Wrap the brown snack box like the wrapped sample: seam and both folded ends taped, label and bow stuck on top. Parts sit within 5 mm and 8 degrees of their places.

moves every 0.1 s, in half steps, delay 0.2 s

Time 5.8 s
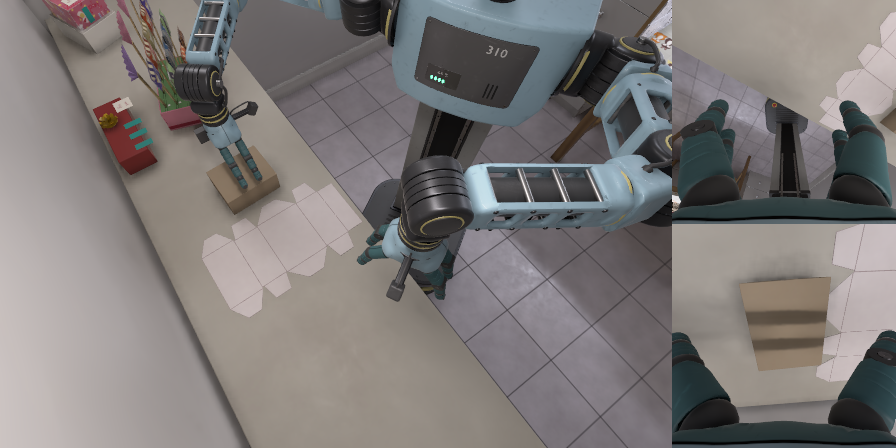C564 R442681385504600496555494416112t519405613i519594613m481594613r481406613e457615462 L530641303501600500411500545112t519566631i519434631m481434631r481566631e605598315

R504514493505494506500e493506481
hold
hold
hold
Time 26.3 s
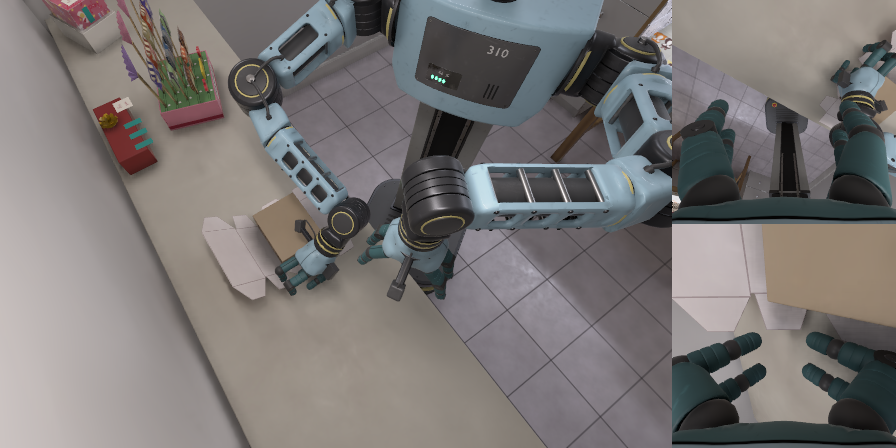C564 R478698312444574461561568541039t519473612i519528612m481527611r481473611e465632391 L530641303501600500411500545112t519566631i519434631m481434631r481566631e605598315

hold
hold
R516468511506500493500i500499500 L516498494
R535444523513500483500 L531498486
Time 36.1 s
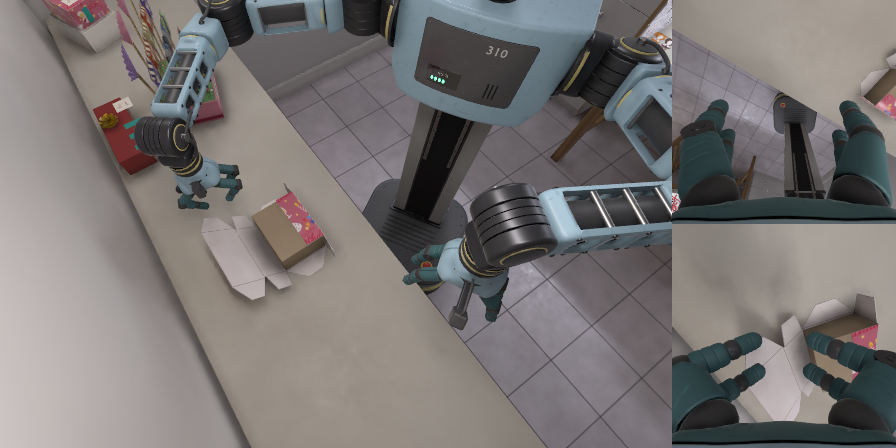C564 R435678358512599503595488528038t519473612i519527612m481527612r481473612e450620430 L548641294501600500411500545112t519566631i519434631m481434631r481566631e621599312

hold
hold
hold
hold
hold
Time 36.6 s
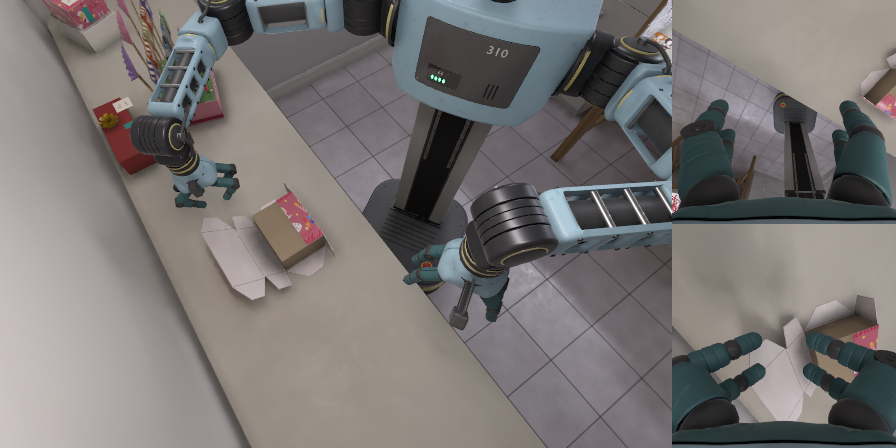C564 R434678358512599503595488527038t519473612i519527612m481527612r481473612e450619430 L548641294501600500411500545112t519566631i519434631m481434631r481566631e621599312

R504498499
hold
hold
R504498501
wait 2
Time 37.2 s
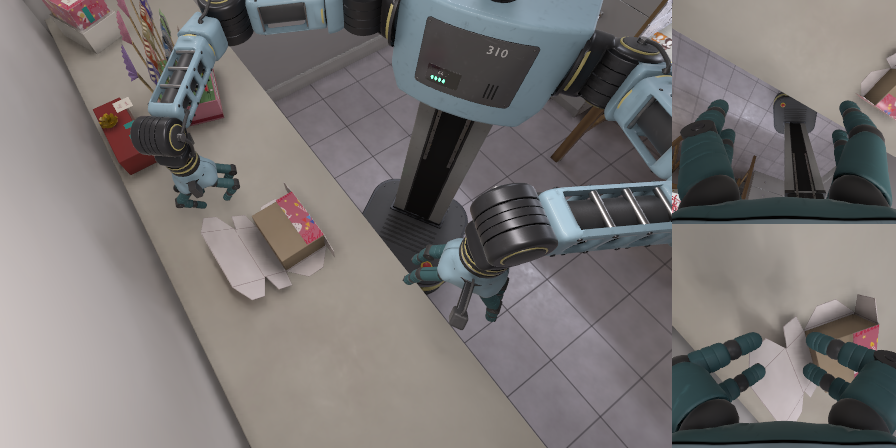C564 R435678358512599503595488527038t519473612i519527612m481527612r481473612e450619430 L548641294501600500411500545112t519566631i519434631m481434631r481566631e621599312

B500500504
B499499517
B497498535
B495497551
B494497561
B495497565
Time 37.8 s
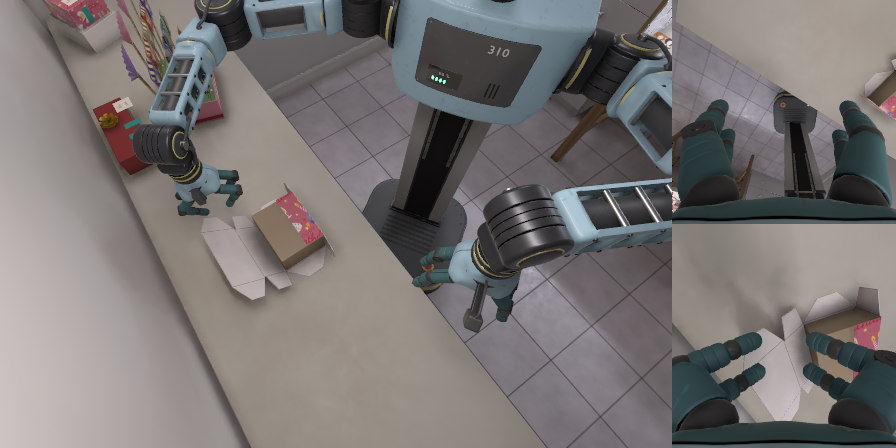C564 R437678351512599504594488532038t519473612i519527612m481527612r481473612e449619424 L554641293501600500408501540112t519566631i519434631m481434631r481566631e626599315

B495497563
B495497555
B496498542
B498499525
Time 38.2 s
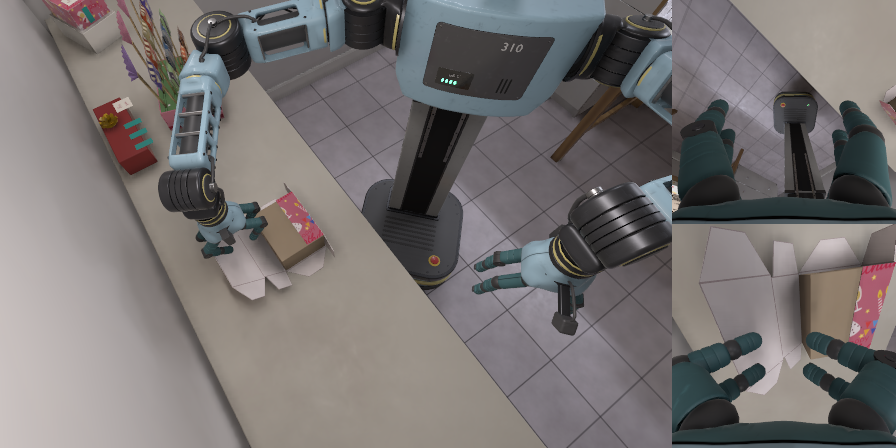C564 R453678330511599506587488549038t519473612i519527612m481527612r481473612e450619403 L578641294500600500403500523112t519566631i519434631m481434631r481566631e645599328

hold
hold
hold
R501498502
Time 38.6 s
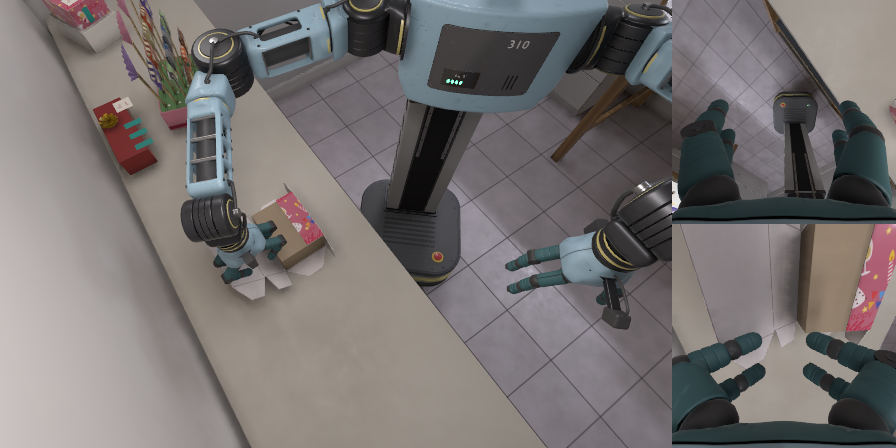C564 R461678320510599507582488556038t519473612i519527612m481527612r481473612e452619393 L588641295500600500401500514112t519566631i519434631m481434631r481566631e652599335

hold
hold
hold
hold
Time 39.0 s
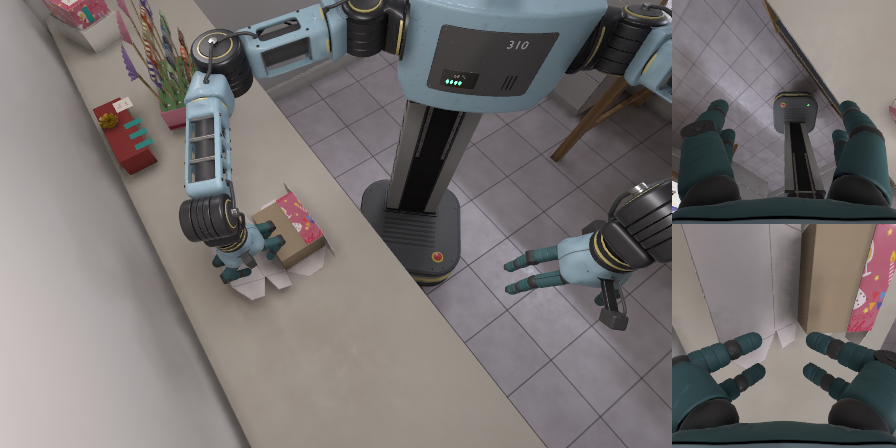C564 R460678321510599507582488556038t519473612i519527612m481527612r481473612e452619394 L588641295501600500401500515112t519566631i519434631m481434631r481566631e652599335

R460490509
R418484515
R390490519
R389504521
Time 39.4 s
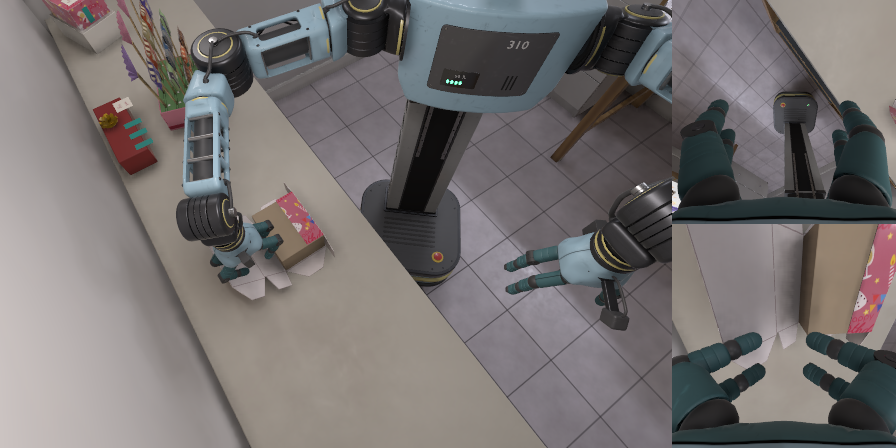C564 R458678321510599507582488556038t519473612i519527612m481527612r481473612e452619394 L588641295500600500401500515112t519566631i519434631m481434631r481566631e652599335

R422510516
R457506510
hold
hold
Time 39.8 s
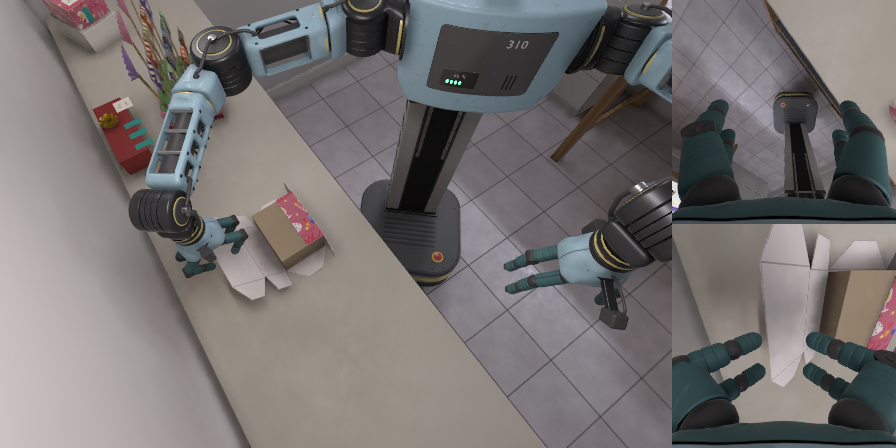C564 R441678324511599507582487556038t519473612i519527612m481527612r481473612e452619395 L588641295501600500401500515112t519566631i519434631m481434631r481566631e652599335

hold
hold
R504530501
R506560502501500502500
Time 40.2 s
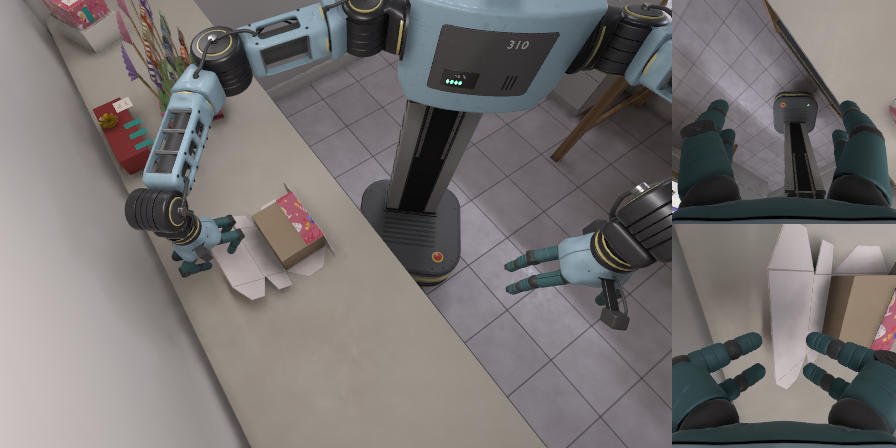C564 R440678324510599507582488556038t519473612i519527612m481527612r481473612e452619395 L588641295500600500401500515112t519566631i519434631m481434631r481566631e652599335

R511574505
R516564509
R528536519
R538508528
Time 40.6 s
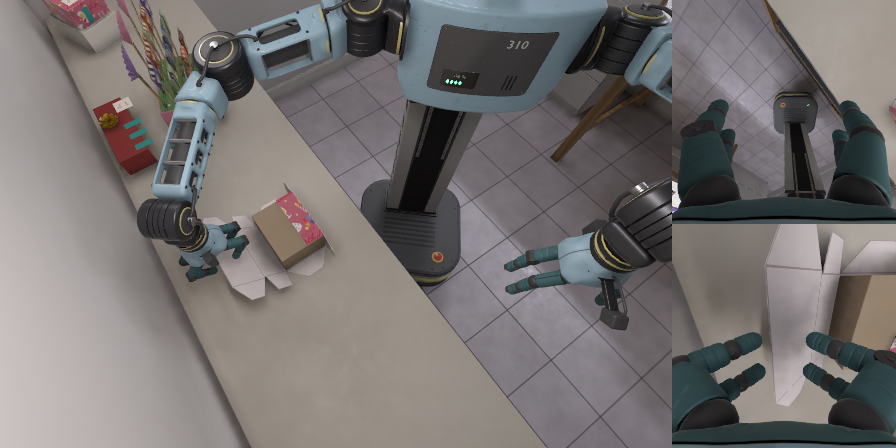C564 R441687324509599507582488556038t519473612i519527612m481527612r481473612e452621395 L588641295500600500401500515112t519566631i519434631m481434631r481566631e652599335

R551474538
R562450544
R574438551
R583438556
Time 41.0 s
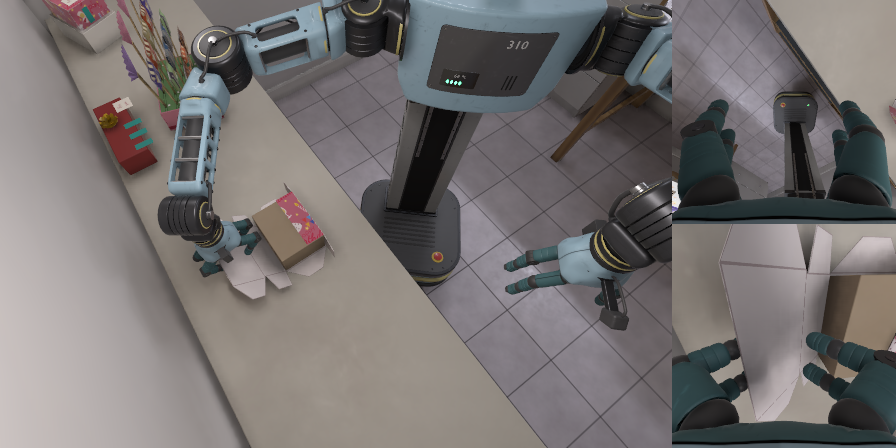C564 R447688328509599507582489556038t519473612i519527612m481527612r481473612e451622399 L588641295500600501401500515112t519566631i519434631m481434631r481566631e652599335

R588450562501500498500
R591464565
R591482565503500497500
R588498562504500495500
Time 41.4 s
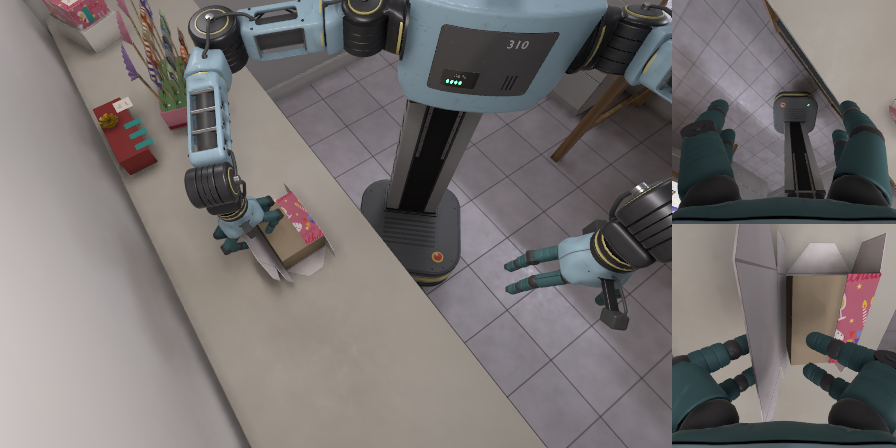C564 R460679337509599506582489556038t519473612i519527612m481527612r481473612e449619409 L588641295500600501401500515112t519566631i519434631m481434631r481566631e652599335

R581518556
R571536548
R559552541
R545560532
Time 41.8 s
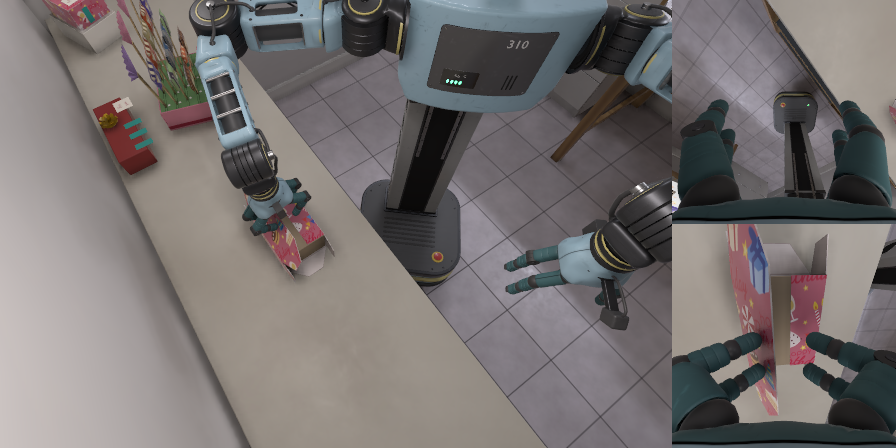C564 R474680347510599507582488555039t519473612i519527612m481527612r481473612e448618416 L588641295500600501401500515112t519566631i519434631m481434631r481566631e652599335

R531558522
R521548515
R512530508
R507510504
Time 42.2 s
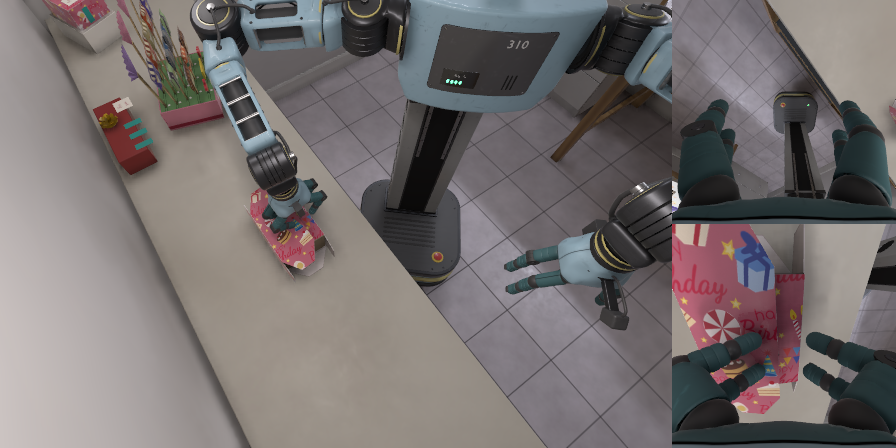C564 R480689351511599508582487555039t519473612i519527612m481527612r481473612e448618417 L588641295500600500401500515112t519566631i519434631m481434631r481566631e652599335

R501470502496500507500
R499442502492500512500
R500440500
hold
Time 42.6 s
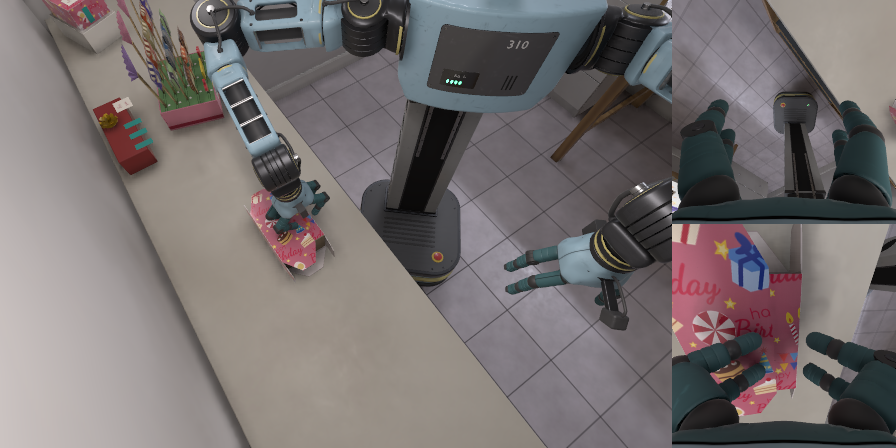C564 R481690352509599507582489556038t519473612i519527612m481527612r481473611e448619417 L588641295500600500401500515112t519566631i519434631m481434631r481566631e652599335

hold
hold
hold
R501498502
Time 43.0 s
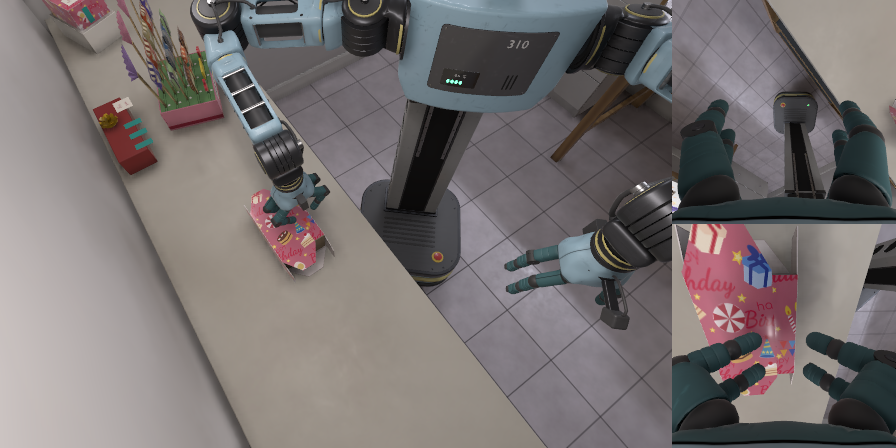C564 R481684352505600505583493556039t519473612i519527612m481527612r481473611e448617419 L588641295500600500401500515112t519566631i519434631m481434631r481566631e652599335

Rt500498502i500502502m500502502r500498502
Rt500490511i500510511m500510511r500490511
Rt500477517i500524518m500524518r500476518
Rt500468516i500533517m500533517r500467517
Rt500474509i500528510m500529510r500471510
